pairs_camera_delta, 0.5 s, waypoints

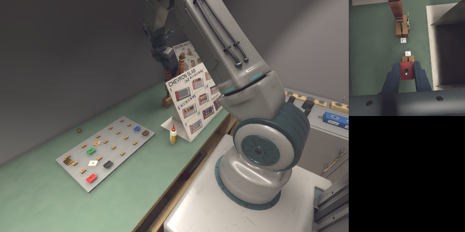R -35 -258 841, 24 51 82, 79 39 -47, 22. Base. Camera 562, 1 -78 -62

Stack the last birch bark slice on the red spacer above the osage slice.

position x=-1 y=+2 z=+0 grip=+15 | base forward=+0 left=+0 turn_left=+0.0
